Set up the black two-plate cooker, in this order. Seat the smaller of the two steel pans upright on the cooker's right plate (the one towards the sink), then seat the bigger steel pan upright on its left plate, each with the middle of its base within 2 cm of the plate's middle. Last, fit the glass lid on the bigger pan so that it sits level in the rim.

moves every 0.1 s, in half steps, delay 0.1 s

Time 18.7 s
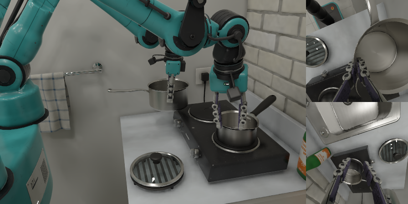C523 R547581398514597522407506535042e445476363 L515596480490599505500495600003e435479454

L622492477506500499500
L622494477
L618496478
L606506482504502499500
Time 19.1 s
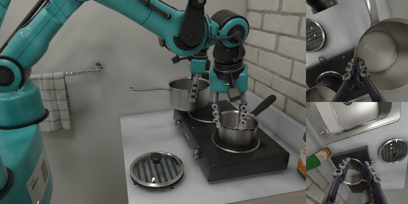C523 R547581398514597522407506535042e445476363 L537595477489599506500494600003e448491453

L589514485
L561522490
L537524492
L518524497
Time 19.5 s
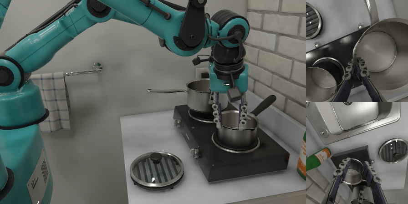C523 R547581398514597522407506535042e445475363 L554598474489599506501494600003e459506453

L506522499500498498536
L500512500
hold
hold
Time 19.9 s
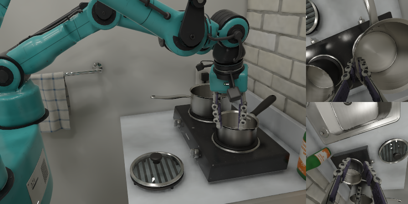C523 R547581398514597522407506535042e445475363 L556602474490599505500495600017e461510453

hold
hold
L498498500
hold
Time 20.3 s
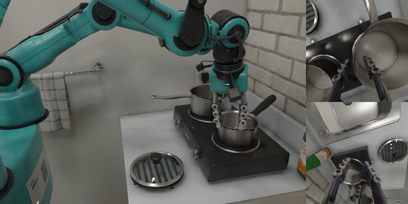C523 R547581398514597522407506535042e445476363 L556603474490599506500494600042e461511453

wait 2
L500482498
L502464498
L503440495
L500422490500500500524
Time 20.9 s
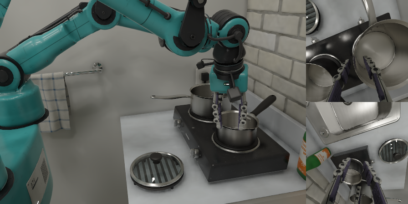C523 R547581398514597522407506535042e445476363 L557599474490599506500494600042e461510453

L484410476
L464412457
L437444440500502498500
L418480427497502496500
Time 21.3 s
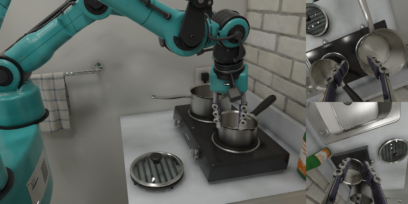C523 R547581398514597522407506535042e445475363 L554585469490599506500494600066e457503451

L405510421497500496500
L403522419497500496500
L401526420497500496500
L401528420495500497500
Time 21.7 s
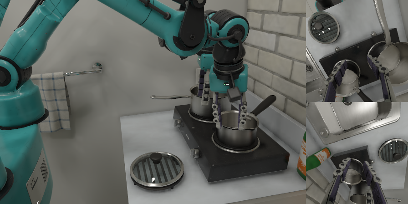C523 R547581398514597522407506535042e445476363 L539587455494600505501495600066e445487445

L401528420495500497500
L401528420495500497500
L401528420495500497500
L401530420
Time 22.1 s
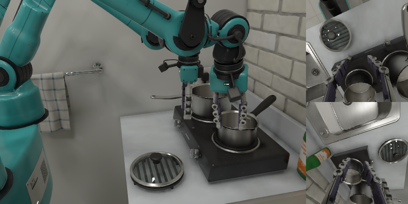C523 R547581398514597522407506535042e445476363 L522592441497600503501497600066e435478440

L403532421495500497500
L408536424
L417538433496500499500
L429540443498500498500
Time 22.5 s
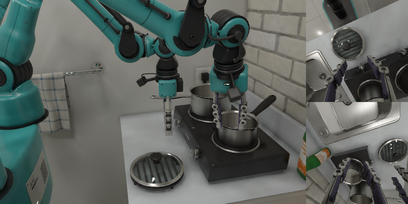C523 R547581398514597522407506535042e445476363 L505599427499600501501499600066e427473436

L448538458
L465534472
L479528485
L488522492
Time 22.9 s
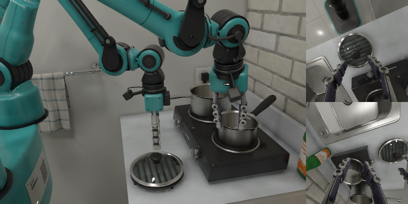C523 R547581398514597522407506535042e445476363 L497605420500600501501499600066e426473432

L493512497
hold
hold
L498498500
hold
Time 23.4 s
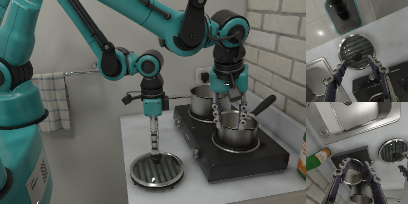C523 R547581398514597522407506535042e445476363 L496608419500600501501499600066e429474431

hold
hold
L498498502
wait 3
L498512502
L498530502
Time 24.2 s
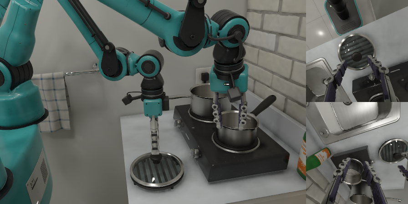C523 R547581398514597522407506535042e445476363 L496608419500600501501499600066e429474431

L498544502
L500548500498500500500
L498542500
L498532500
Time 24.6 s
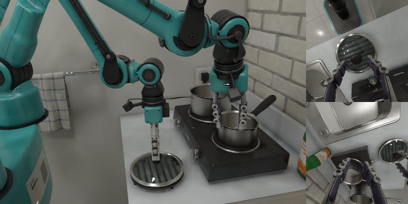C523 R547581398514597522407506535042e445476363 L496615420500600500501500600066e434478431

L498518500
L498506500
hold
L498498500500500498460
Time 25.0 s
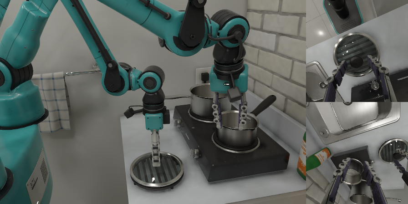C523 R547581398514597522407506535042e445476363 L497620420500600500501500600066e438481430

L498496500500500498460
L498496500500500500460
L498496500500500500460
L498498500500500500490
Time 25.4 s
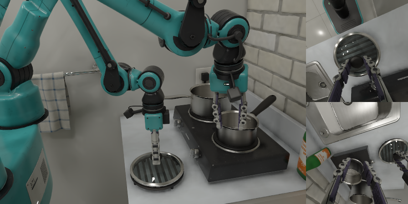C523 R547581398514597522407506535042e445476363 L496620420500600500501500600039e438481430

L498498500500500500490
L498496500500500500490
L498484500
L498470500
L498456500
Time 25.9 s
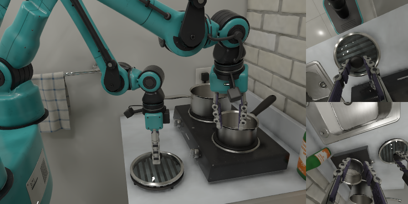C523 R547581398514597522407506535042e445476363 L497619420500600499501501600039e438481430

L496452501
L496454501
L498462500
L498476500
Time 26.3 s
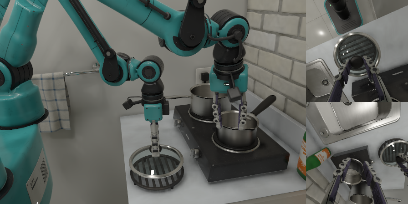C523 R547581398514597522407506535042e445476363 L496612420500600499501501600039e432477431

hold
hold
hold
L505484507
L517470515
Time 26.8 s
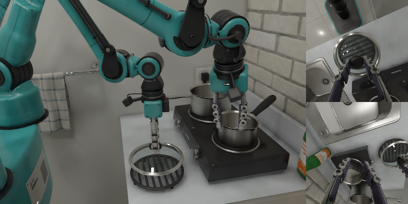C523 R547581398514597522407506535042e445476363 L496610420500600499501501600039e430475432

L531452529
L542438542
L554424552
L563414558
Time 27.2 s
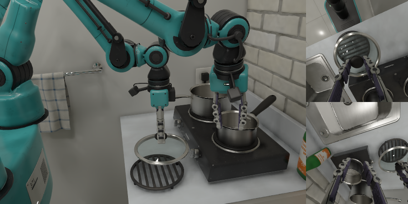C523 R547581398514597522407506535042e445476363 L502602425500600499501501600039e428473434

L568408563
L570408567
L571412571
L572420577
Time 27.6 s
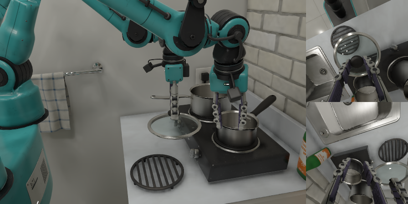C523 R547581398514597522407506535042e445476363 L515587436499600499501501600039e425472438

L573432585
L575444593
L576458599
L577470605
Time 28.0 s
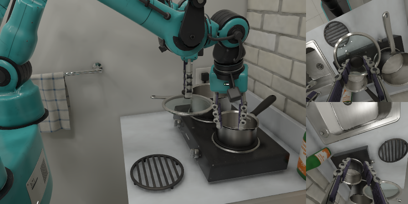C523 R547581398514597522407506535042e445476363 L528576452499600499501501600039e428474443

L575482607
L573490609
L572494609
L569496608
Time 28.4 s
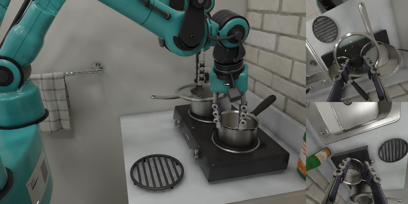C523 R547581398514597522407506535042e445476363 L541573471499600499501501600039e438481450

L564498601
L558502588
L544504568
L533506549
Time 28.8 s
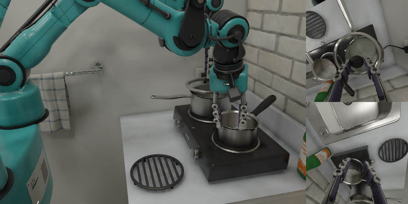C523 R547581398514597522407506535042e445475363 L552573488499600499501501600039e449494459

L520508531
L511510516
L505506507
L500502502
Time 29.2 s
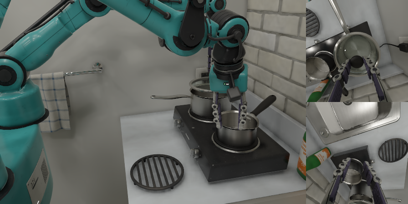C523 R547581398514597522407506535042e445475363 L556576494500600499501501600039e453501462

hold
hold
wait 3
L497494496
L497492494
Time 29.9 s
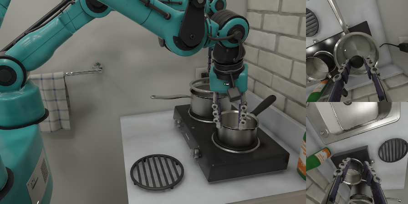C523 R547581398514597522407506535042e445475363 L556576495500600499501501600039e454502463

hold
hold
hold
hold
L498506498
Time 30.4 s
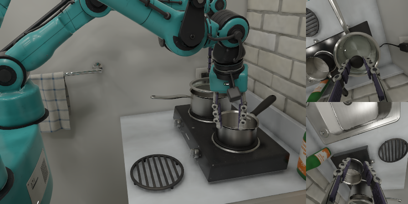C523 R547581398514597522407506535042e445475363 L556576494500600499501501600039e454502462

L498514498
L498520498
L498518498
L498516498
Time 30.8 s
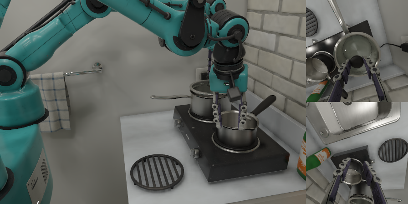C523 R547581398514597522407506535042e445475363 L556579494500600499501501600039e454502462

L498512498500500500527
L496506499
hold
hold
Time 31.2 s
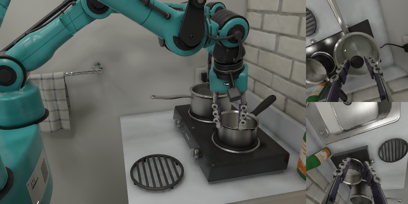C523 R547581398514597522407506535042e445475363 L556582494500600499501501600059e454503463

hold
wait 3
L498480498
L498462498
L494436499
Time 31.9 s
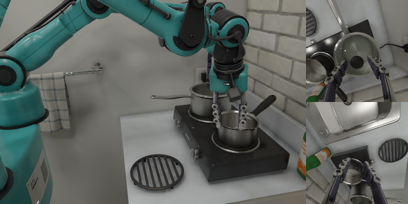C523 R547581398514597522407506535042e445476363 L556581494500600499501501600066e454503463

L485418496
L464408494
L446410491
L437426490
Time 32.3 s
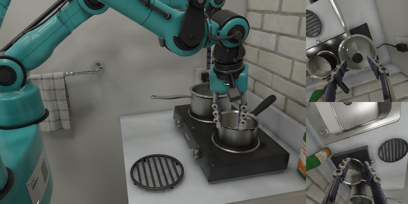C523 R547581398514597522407506535042e445476363 L554569494500600499501501600066e451498462

L439444490
L452462492
L462472494
L477482496
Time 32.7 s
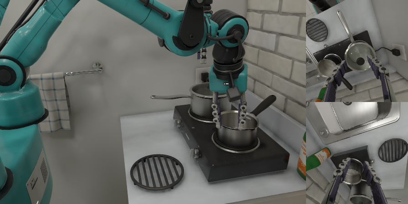C523 R547581398514597522407506535042e445476363 L544559492500600499501501600066e442486459

hold
hold
hold
hold
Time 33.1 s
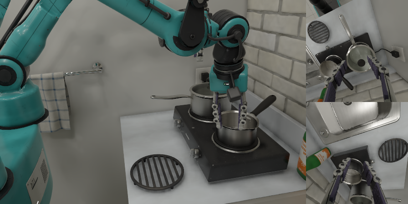C523 R547581398514597522407506535042e445476363 L542557492500600499501501600066e439484459

hold
hold
hold
hold
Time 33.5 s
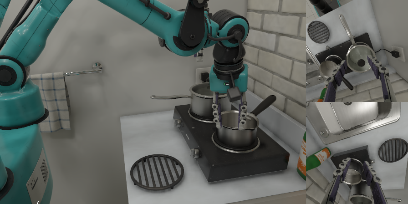C523 R547581398514597522407506535042e445476363 L542557492500600499501501600066e439484459

hold
hold
hold
hold
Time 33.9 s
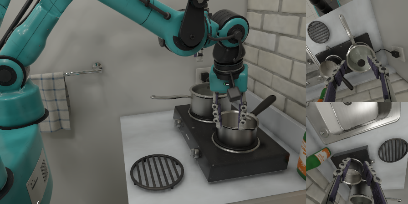C523 R547581398514597522407506535042e445476363 L542557492500600499501501600066e439484459

done
